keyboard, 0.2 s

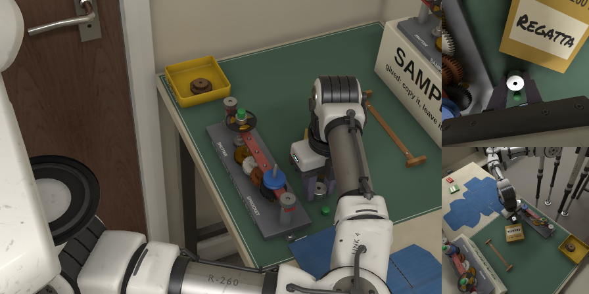R 184 890 719, 0 100 0, 93 0 37, 28. Base. Camera 908, 1 74 68, 100 -1 0

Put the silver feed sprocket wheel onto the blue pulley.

> r18 x9
